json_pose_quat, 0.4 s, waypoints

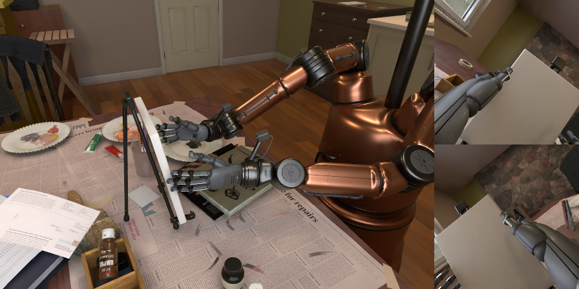R 758 -55 920, 61 79 8, 78 -61 15, 28, tips 58 74 73, 27 113 88, 5 117 97, -18 110 93. L 773 56 927, 47 -88 3, -88 -47 -7, 28, tips 57 -74 72, 28 -113 88, 5 -116 97, -18 -109 93. Camera 977 580 1315, -39 -76 -52, -88 47 -1
{"right": {"position": [0.758, -0.055, 0.920], "rotation": [0.274, -0.585, -0.346, -0.681], "gripper": 0.028, "thumb": [0.058, 0.074, 0.073], "index": [0.027, 0.113, 0.088], "middle": [0.005, 0.117, 0.097], "ring": [-0.018, 0.110, 0.093]}, "left": {"position": [0.773, 0.056, 0.927], "rotation": [0.349, 0.584, -0.379, 0.628], "gripper": 0.028, "thumb": [0.057, -0.074, 0.072], "index": [0.028, -0.113, 0.088], "middle": [0.005, -0.116, 0.097], "ring": [-0.018, -0.109, 0.093]}}

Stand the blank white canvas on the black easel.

{"right": {"position": [0.724, -0.072, 0.927], "rotation": [0.278, -0.581, -0.350, -0.680], "gripper": 0.029, "index": [0.027, 0.114, 0.088], "middle": [0.005, 0.119, 0.095], "ring": [-0.018, 0.114, 0.090]}, "left": {"position": [0.742, 0.077, 0.934], "rotation": [0.353, 0.580, -0.382, 0.627], "gripper": 0.030, "thumb": [0.058, -0.074, 0.072], "index": [0.028, -0.114, 0.088], "middle": [0.005, -0.120, 0.094], "ring": [-0.018, -0.113, 0.090]}}
